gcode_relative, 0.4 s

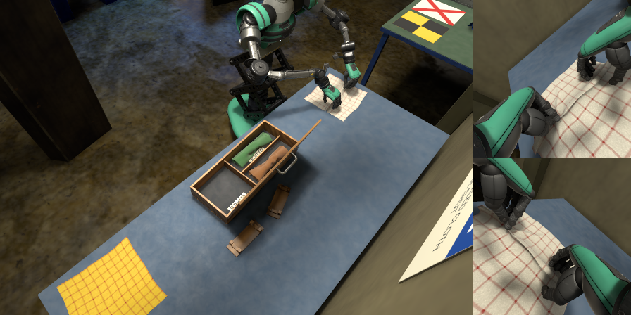R 544 -47 837, 0 10 -99, 95 32 3, 40, tips 15 19 124, 21 74 125, 4 74 125, -12 75 122, -28 76 110. L 538 101 858, 0 -11 -99, -97 23 -2, 0, tips 12 -49 120, 21 -44 124, 2 -50 126, -13 -47 122, -28 -49 109. Base. Camera 1052 -1309 2069, -40 41 -82, 69 72 2

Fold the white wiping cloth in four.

T1 G91 G1 X-0.3 Y0.6 Z-3.4 A0.0 B-0.3 C0.0 S40.3
